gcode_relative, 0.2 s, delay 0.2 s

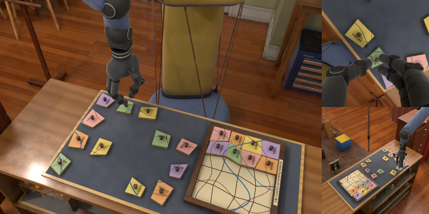R 569 -302 876, 0 1 -100, 53 -85 -1, 13, tips 0 -18 177, 15 17 178, -15 17 178. Base. Camera 1330 -194 1646, -68 1 -74, 1 100 0

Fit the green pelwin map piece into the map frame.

G91 G1 X-0.4 Y-0.4 Z-0.9 A-0.1 B0.0 C0.3 S12.7
